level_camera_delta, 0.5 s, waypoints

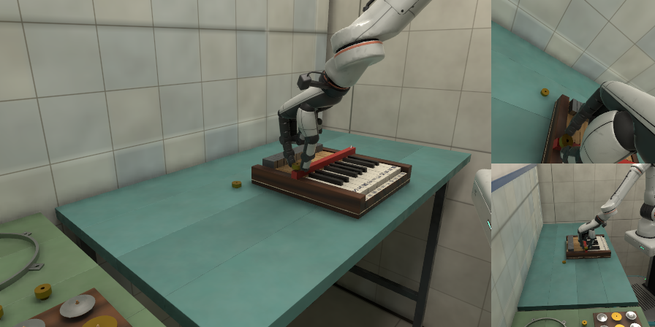R 120 256 793, 0 100 3, -52 -3 85, 9, tips 19 43 177, 25 82 179, 9 64 98, -14 60 88, -31 57 80. Base. Camera 350, 0 31 95, 100 1 0

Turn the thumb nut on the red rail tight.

R499500499500500500507t499495499i501504499m500500499r500500500l500500500 B500500500
